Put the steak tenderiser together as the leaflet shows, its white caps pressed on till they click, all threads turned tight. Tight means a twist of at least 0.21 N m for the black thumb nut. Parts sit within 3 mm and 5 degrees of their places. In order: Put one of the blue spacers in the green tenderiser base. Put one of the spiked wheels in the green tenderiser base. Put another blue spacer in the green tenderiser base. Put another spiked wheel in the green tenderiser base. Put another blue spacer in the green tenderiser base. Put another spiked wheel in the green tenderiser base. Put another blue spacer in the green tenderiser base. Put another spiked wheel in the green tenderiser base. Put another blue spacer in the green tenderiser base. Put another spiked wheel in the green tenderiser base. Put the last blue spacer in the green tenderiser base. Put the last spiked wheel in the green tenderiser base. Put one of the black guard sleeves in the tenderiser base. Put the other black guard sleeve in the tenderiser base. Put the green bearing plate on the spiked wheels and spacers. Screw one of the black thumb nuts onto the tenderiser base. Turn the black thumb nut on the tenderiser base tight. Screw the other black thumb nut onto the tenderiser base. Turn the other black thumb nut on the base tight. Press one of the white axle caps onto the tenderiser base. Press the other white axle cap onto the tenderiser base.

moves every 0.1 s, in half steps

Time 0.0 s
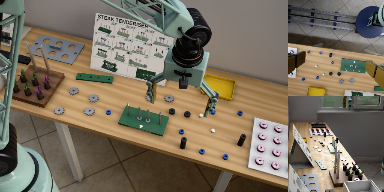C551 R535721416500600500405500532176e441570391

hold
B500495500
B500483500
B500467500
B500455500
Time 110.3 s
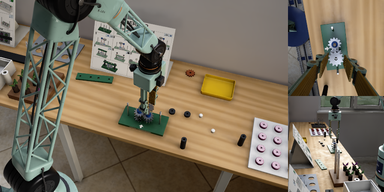C551 R511783466500600500555500583050e457606414

R500526500
R500532500
R500540500
R500536500
R500526500
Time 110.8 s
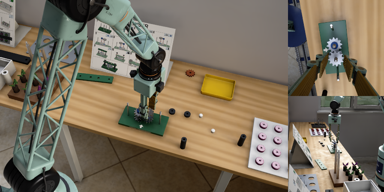C551 R511791466500600500555500583050e462610418

R500514500
hold
hold
hold
R498500499500500500513
hold
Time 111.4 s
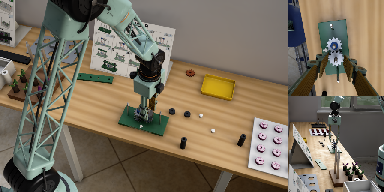C551 R511793466500600500555500583050e463610419

R500500500
hold
hold
hold
R500466500
R500430500
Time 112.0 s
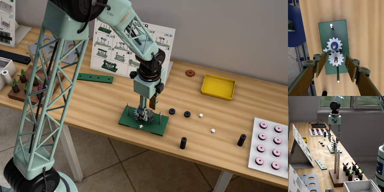C551 R511791466500600500556500583063e462610418

R501402498
R510402495
R529420475499494502500
R553448456499490502500
R572496443499488502500
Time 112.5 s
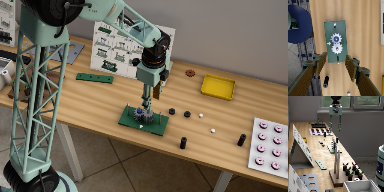C551 R516769461500600501552499585063e452603405

R574530437499486502500
R575552435497486500500
R577556434497486497500
R575552435498486496500
R574552437498486496500
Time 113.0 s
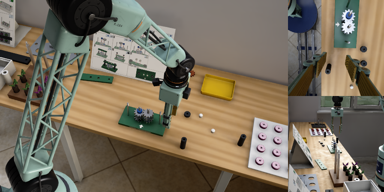C551 R535780445498600501541499591063e468608403

R566548443497488497500
R560542451495490496500
R546532461497492495500
R534524469498494496500
R518516481498496496500
